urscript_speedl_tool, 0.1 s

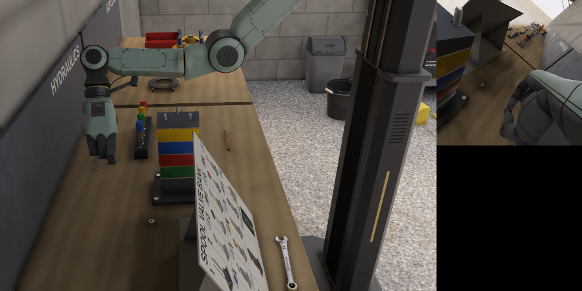R -279 596 951, 0 100 0, 17 0 -98, 3, tips 22 39 129, 25 69 131, 8 54 76, -14 52 67. Base. Camera 733, 0 50 87, 100 -1 0

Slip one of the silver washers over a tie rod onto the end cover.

speedl(in_tool([0.001, 0.000, -0.073, 0.00, 0.00, 0.00]), a=5)
rq_move(255)
set_thumb([0.000, 0.000, 0.000])
set_index([0.000, 0.000, 0.000])
set_middle([0.000, 0.000, 0.000])
set_ring([0.000, 0.000, 0.000])
set_base([0.000, 0.000, 0.00])
